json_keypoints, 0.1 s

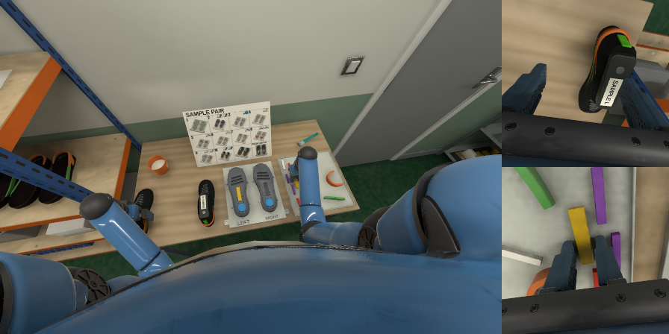R 456 -312 21, 1 0 -100, -1 100 0, 27. L 342 401 142, 9 6 -99, -1 100 6, 94. Base. Head -10 60. Camera 96 -12 852, 49 -9 -87, -18 -98 0
{"right": {"points": [454.9, -312.8, 140.6, 455.8, -336.0, 20.5, 455.5, -289.0, 20.7]}, "left": {"points": [331.8, 393.4, 261.5, 342.1, 458.1, 145.9, 342.8, 344.3, 138.5]}, "base": [0.0, 0.0, 0.000], "head": [-0.177, 1.049]}

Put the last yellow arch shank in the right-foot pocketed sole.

{"right": {"points": [453.9, -312.6, 140.2, 454.7, -322.3, 20.1, 454.6, -302.2, 20.2]}, "left": {"points": [331.7, 393.5, 261.5, 342.0, 458.1, 145.9, 342.6, 344.4, 138.5]}, "base": [-0.1, 0.2, 0.000], "head": [-0.179, 1.048]}
